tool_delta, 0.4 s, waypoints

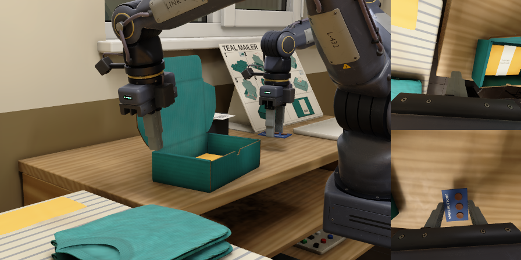R 209 272 1314, 0 100 0, 52 0 86, 49. L -72 214 919, 11 98 18, 52 -21 83, 0. Base. Camera 326, 0 20 98, 100 -1 0

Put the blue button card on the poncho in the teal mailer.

R503443448500500500496 L500500500500500500501 B500500500
